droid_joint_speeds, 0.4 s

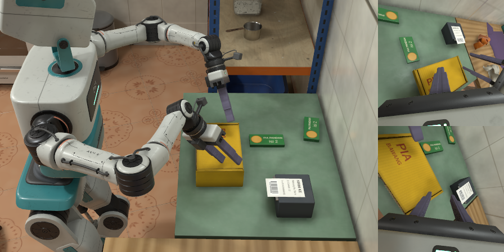R joints 101 34 -101 110 -119 71 26, 563 -100 969, 59 7 -80, 69 -57 46, 62. L joints 80 41 -71 92 -86 64 40, 574 76 991, 27 -57 -77, -20 -82 53, 0. Torso joints 341. Base. Camera 466 -1223 2083, -2 76 -66, 100 1 -1

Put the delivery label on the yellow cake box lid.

[0.02, 0.06, -0.17, -0.06, -0.27, -0.12, -0.47, 0.52, -0.01, 0.00, 0.00, 0.00, 0.00, -0.01, 0.00, 1.00, 0.004, 0.000, 0.000, 0.000]
